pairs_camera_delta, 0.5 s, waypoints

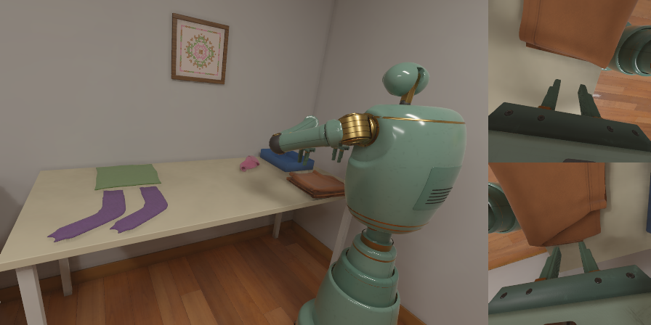R 556 -18 1495, -11 95 31, -39 -33 86, 35. L 317 -3 1351, -12 94 32, 42 34 -84, 35. Base. Camera 564, 11 -94 -31

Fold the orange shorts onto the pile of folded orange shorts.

R: position x=+34 y=+25 z=+19 rotation rx=-0.4 ry=+2.2 rz=+0.7 grip=-15 | L: position x=+82 y=+42 z=-14 rotation rx=+0.5 ry=-2.1 rz=-0.9 grip=-15 | base forward=+0 left=+0 turn_left=+0.0
